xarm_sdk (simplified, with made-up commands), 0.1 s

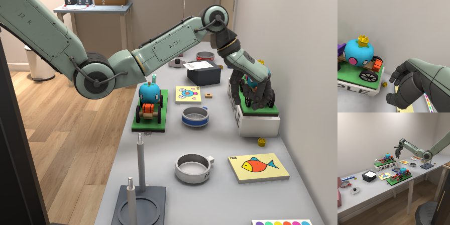R 473 546 141, -3 1 -100, 94 34 -3, 32, tips 19 31 148, 31 81 150, 9 82 150, -13 48 80. Base. Camera 802 -231 558, -55 68 -49, 78 63 0
arm.set_servo_cartesian([473.2, 546.1, 141.0, -178.3, -1.1, 109.7])
arm.set_gripper_position(235)
arm.move_thumb(19.1, 30.5, 148.4)
arm.move_index(30.7, 81.2, 150.3)
arm.move_middle(8.6, 81.9, 149.9)
arm.move_ring(-13.4, 48.5, 79.5)
base.move(0.0, 0.0, 0.0)

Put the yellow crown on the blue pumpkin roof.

arm.set_servo_cartesian([517.4, 555.8, 117.8, -179.6, -0.5, 108.2])
arm.set_gripper_position(238)
arm.move_thumb(19.2, 30.4, 148.5)
arm.move_middle(8.6, 82.4, 149.9)
arm.move_ring(-13.4, 48.5, 79.6)
base.move(-0.1, 0.0, 0.0)
